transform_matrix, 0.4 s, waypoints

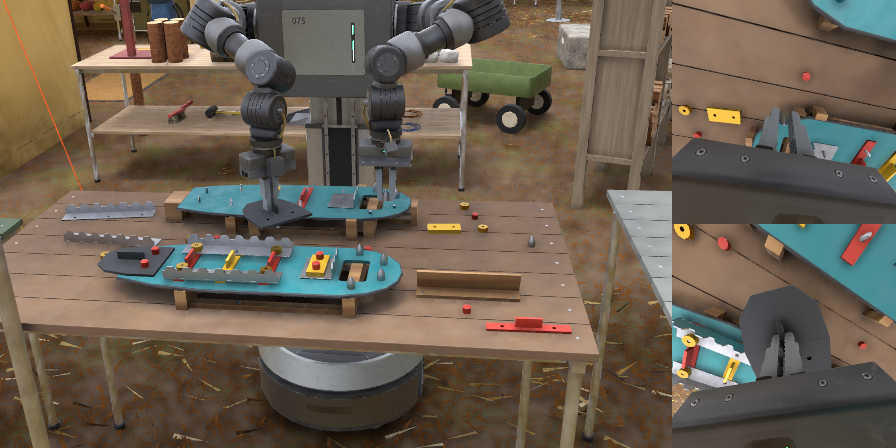R 611 -38 124, 0 0 -100, -69 73 0, 5. L 532 204 124, 0 0 -100, 0 -100 0, 15. Base. Camera 2044 371 734, -90 -17 -41, -17 99 -3
right matrix: -0.726 -0.688 0.001 0.611 -0.688 0.726 -0.001 -0.038 0.000 -0.002 -1.000 0.124; gripper: 0.005
left matrix: 1.000 0.004 -0.004 0.532 0.004 -1.000 0.000 0.204 -0.004 0.000 -1.000 0.124; gripper: 0.015
base: 0.000 0.000 0.000

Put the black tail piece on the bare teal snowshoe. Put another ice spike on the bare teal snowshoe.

right matrix: -0.726 -0.687 0.002 0.612 -0.687 0.726 -0.004 -0.037 0.001 -0.004 -1.000 0.124; gripper: 0.000
left matrix: 1.000 0.004 -0.004 0.533 0.004 -1.000 -0.002 0.205 -0.004 0.002 -1.000 0.123; gripper: 0.000
base: -0.033 0.002 -0.150
